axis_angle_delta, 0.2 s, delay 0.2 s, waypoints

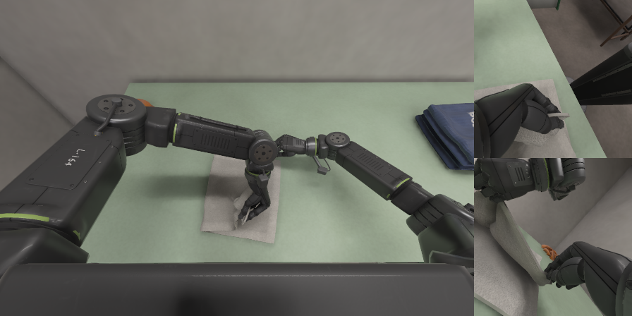R 488 -126 859, 11 60 -79, 14 78 61, 0, tips 12 41 104, 19 44 106, 2 41 105, -10 38 102, -23 40 91. L 265 -23 894, -53 62 -58, 13 74 66, 1, tips 14 -28 106, 18 -43 106, 4 -41 105, -10 -38 103, -23 -40 92. Base. Head 0 57. Camera 124 -2 1411, 54 0 -84, 0 -100 0

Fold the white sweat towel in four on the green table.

right position: -0.2 -1.4 -2.0; rotation: 0.99 -0.16 -0.02 2.6; thumb: 0.6 3.4 -2.3; index: -0.5 -2.4 -1.3; middle: 0.3 -1.1 -0.7; little: 0.0 0.0 0.0
left position: -0.5 -2.5 -3.5; rotation: 0.81 0.16 0.56 1.4; gripper: 0.0; thumb: 0.5 -4.3 -2.6; index: -0.3 2.4 -1.3; middle: 0.0 1.2 -0.7; ring: 0.0 0.1 0.0; little: 0.0 0.0 0.0
base: 0.0 0.0 0.0
